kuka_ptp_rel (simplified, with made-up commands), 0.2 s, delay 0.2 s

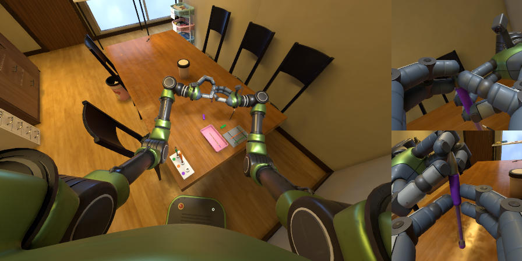R joints 6 30 78 98 -107 21, 676 -46 257, 46 89 1, 89 -46 -4, 5, tips 0 -11 145, 12 11 146, -12 10 146. L joints -3 34 77 85 -103 -10, 679 -45 302, 34 -92 19, -78 -39 -48, 0, tips 0 10 129, 12 -6 130, -12 -9 131. Torso joints 519. Base. Camera 105 6 741, 54 5 -84, 9 -100 0

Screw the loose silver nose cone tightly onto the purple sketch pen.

R: GRIP(0.0)
L: GRIP(5.3)
L: SET_thumb({thumb_x 0.0, thumb_y 3.3, thumb_z 0.3})
L: SET_index({index_x 0.0, index_y -3.7, index_z 0.1})
L: SET_middle({middle_x 0.0, middle_y -3.1, middle_z 0.2})
